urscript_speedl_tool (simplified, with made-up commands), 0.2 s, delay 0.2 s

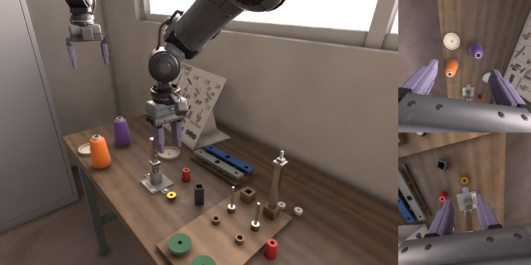R -79 341 590, 0 100 -1, -77 0 -64, 42. L -377 198 911, 0 100 0, 87 0 50, 94. Base. Camera 528, 0 46 89, 100 -1 0

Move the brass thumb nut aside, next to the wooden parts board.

right: speedl(in_tool([0.000, 0.000, 0.035, 0.00, 0.00, 0.00]), a=5)
right: rq_move(142)
left: speedl(in_tool([0.001, 0.000, 0.030, 0.00, 0.00, 0.00]), a=5)
left: rq_move(0)
set_base([0.000, 0.000, 0.00])
